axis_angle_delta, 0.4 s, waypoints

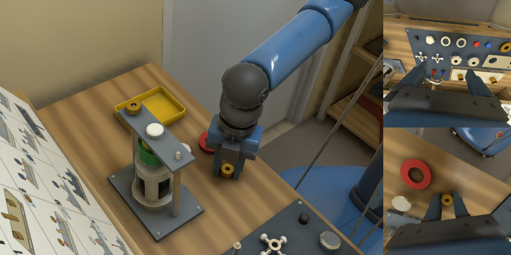R 533 -83 14, 0 0 -100, -65 76 0, 30. L 467 221 184, 28 0 -96, 0 100 0, 94. Base. Camera 916 297 703, -41 -54 -73, -84 54 6

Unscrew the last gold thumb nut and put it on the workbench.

right position: 0.0 0.0 0.5; rotation: -0.71 0.69 -0.12 0.1; gripper: 4.4
base: 0.0 0.0 0.0
